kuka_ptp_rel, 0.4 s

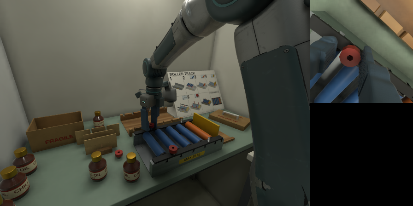R joints 5 18 101 0 60 153, 539 -49 73, 0 0 -100, 36 -93 1, 38. Torso joints 22. Base. Camera 60 212 377, 82 -46 -34, -48 -88 3

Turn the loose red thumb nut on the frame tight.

PTP_REL {A1 -1.12, A2 1.13, A3 -1.71, A4 0.26, A5 0.71, A6 -49.30}
